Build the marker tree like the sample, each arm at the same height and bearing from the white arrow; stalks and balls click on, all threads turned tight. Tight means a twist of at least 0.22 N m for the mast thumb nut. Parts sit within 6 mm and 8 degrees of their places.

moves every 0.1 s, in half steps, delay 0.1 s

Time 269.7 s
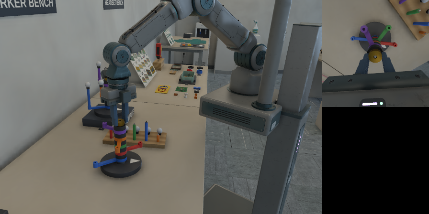C522 R466595452500600500573500569031e530497497

R500500500500498500500
hold
hold
hold
hold
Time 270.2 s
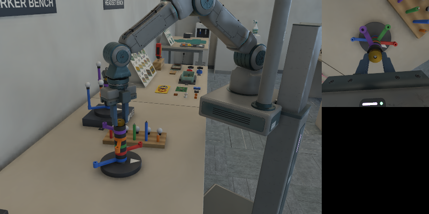C522 R466595452500600500574500568031e531497497

R494502502500510500500
R492502502501520502500
R492502502501518502500
hold
hold
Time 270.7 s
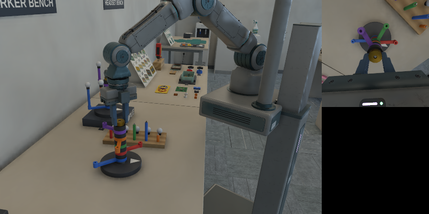C522 R466595452500600500579500561031e531497496

R496502501501510502500
R498502501501514502500
R500502500501512502500
hold
hold
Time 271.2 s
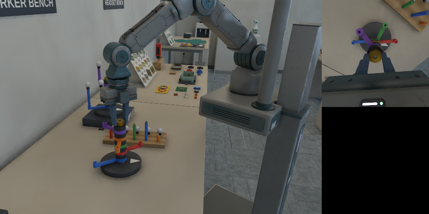C522 R466595452500600500583500556031e531497496

R498502501500508500500
R498502501500514500500
R498502501500512500500
hold
hold
